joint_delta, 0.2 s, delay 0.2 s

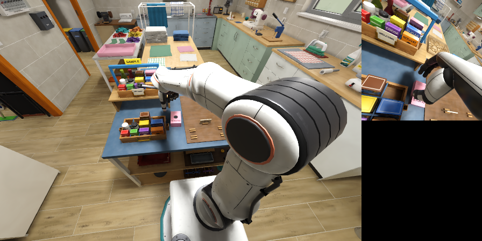R joints -22 1 114 -41 41 47, 600 178 168, 1 8 -100, 98 -22 0, 60, tips 21 27 177, 34 107 178, 9 107 178, -14 57 94, -31 55 85. Torso joints 484. Base. Camera 18 148 686, 64 -7 -76, -11 -99 0

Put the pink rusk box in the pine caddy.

R488501521420550712521t500490500i500510500m500510500r500500500l500500500 B500500500
